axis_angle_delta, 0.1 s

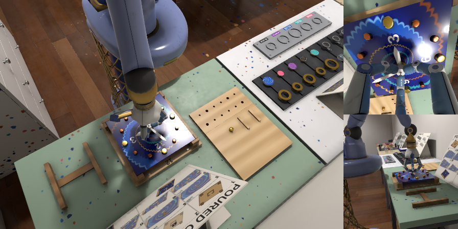R 407 -166 62, 1 0 -100, -73 68 0, 13, tips 0 -14 131, 13 7 131, -12 7 131. Base. Camera 721 -294 715, -41 29 -86, 55 83 1

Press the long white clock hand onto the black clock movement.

position: 0.0 0.0 0.0; rotation: 0.26 0.90 -0.35 0.1; gripper: 1.8; thumb: 0.0 -0.3 0.0; index: 0.2 0.1 0.0; middle: -0.3 0.1 0.0
base: 0.0 0.0 0.0
